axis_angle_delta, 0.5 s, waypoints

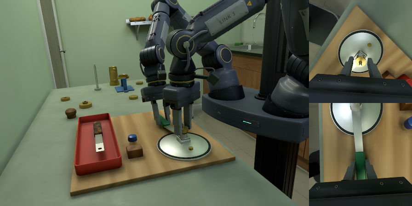R 487 -50 29, 8 33 -94, 97 -25 0, 25. L 529 106 68, 0 0 -100, 95 30 0, 37. Base. Camera 907 566 332, -51 -80 -30, -83 55 -6

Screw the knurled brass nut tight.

right position: 0.0 0.0 -0.2; rotation: 0.93 0.33 0.17 0.1; gripper: 0.0
left position: 0.0 0.0 0.0; rotation: 0.00 0.01 1.00 64.7
base: 0.0 0.0 0.0
